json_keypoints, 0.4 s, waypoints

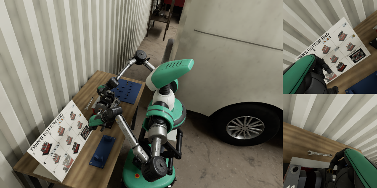R 513 -39 176, 0 1 -100, 90 -43 -1, 0, tips 17 35 106, 19 57 108, 6 44 63, -10 41 57, -22 41 51. L 380 340 282, 0 1 -100, -100 1 0, 22, tips 15 -21 124, 15 -73 125, 6 -43 74, -10 -40 66, -21 -39 60. Base. Camera 96 935 1112, 9 -77 -63, -96 -23 14
{"right": {"points": [513.3, -40.1, 295.5, 503.6, -34.6, 175.6, 521.8, -43.2, 175.4], "thumb": [17.3, 35.1, 105.9], "index": [19.3, 56.8, 107.6], "middle": [6.4, 43.7, 63.2], "ring": [-9.7, 41.0, 56.9], "little": [-21.7, 41.2, 51.4]}, "left": {"points": [380.9, 338.9, 401.7, 359.3, 340.1, 281.8, 401.5, 339.6, 281.6], "thumb": [15.4, -20.7, 123.8], "index": [15.3, -72.5, 125.2], "middle": [6.2, -43.4, 74.1], "ring": [-10.0, -39.8, 66.0], "little": [-21.3, -38.8, 59.8]}, "base": [0.0, 0.0, 0.000]}

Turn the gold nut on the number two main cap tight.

{"right": {"points": [511.2, -36.4, 297.2, 509.3, -27.1, 177.2, 512.6, -46.8, 177.3], "thumb": [19.3, 50.2, 96.7], "index": [21.1, 41.2, 97.5], "middle": [6.4, 44.5, 62.7], "ring": [-10.6, 43.5, 55.5], "little": [-21.6, 41.9, 50.7]}, "left": {"points": [381.0, 338.7, 401.9, 359.4, 339.9, 282.0, 401.6, 339.3, 281.8], "thumb": [15.5, -20.7, 123.8], "index": [15.2, -72.9, 125.1], "middle": [6.0, -43.6, 73.4], "ring": [-10.0, -39.7, 66.0], "little": [-21.0, -38.8, 59.9]}, "base": [-0.1, 0.1, 0.000]}
